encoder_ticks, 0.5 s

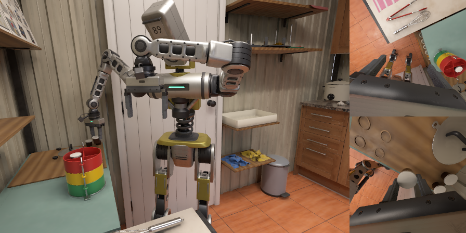R joints 39 136 -112 117 112 -25 -33, -1 -543 111, -1 -1 -100, -15 -99 1, 46. L joints 111 8 -87 85 -70 97 -101, 402 -31 364, 0 0 -100, 0 -100 0, 110. Torso joints 472. Base. Camera 983 212 503, -94 -24 -23, -24 97 -3
2493,3599,778,3381,3322,1763,1678,46,3306,2141,1053,3017,1251,3151,896,110,472,0,0,2048

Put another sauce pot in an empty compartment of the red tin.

2330,3663,1064,3560,3290,1720,1933,44,3306,2141,1054,3017,1251,3151,896,110,472,0,0,2048
